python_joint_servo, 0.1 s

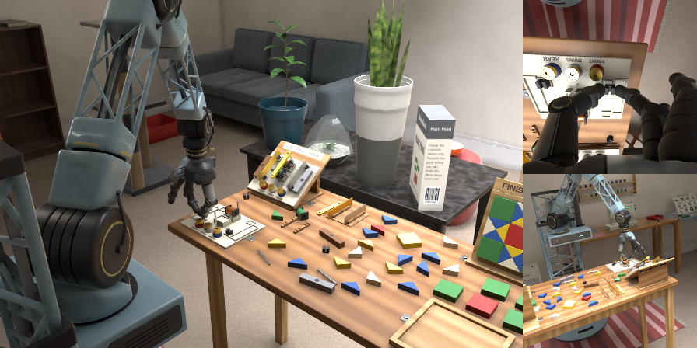R joints -30 37 5 111 -2 30 -55, 570 356 49, 1 4 -100, -1 100 4, 13, tips 0 -19 176, 30 105 171, 0 17 178, -30 105 171. Torso joints 435. Base. Camera -212 -713 754, 64 65 -41, 71 -71 -2
arm.servo_j([-0.529, 0.637, 0.083, 1.943, -0.035, 0.532, -0.954])
arm.gripper.move(0.013)
arm.move_thumb(0.000, -0.019, 0.176)
arm.move_index(0.030, 0.105, 0.171)
arm.move_middle(0.000, 0.017, 0.178)
arm.move_ring(-0.030, 0.105, 0.171)
torso.move(0.435)
base.move(0.000, 0.000, 0.000)

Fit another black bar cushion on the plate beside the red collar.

arm.servo_j([-0.521, 0.641, 0.088, 1.946, -0.036, 0.529, -0.960])
arm.gripper.move(0.000)
arm.move_thumb(0.000, -0.015, 0.174)
arm.move_middle(0.000, 0.010, 0.176)
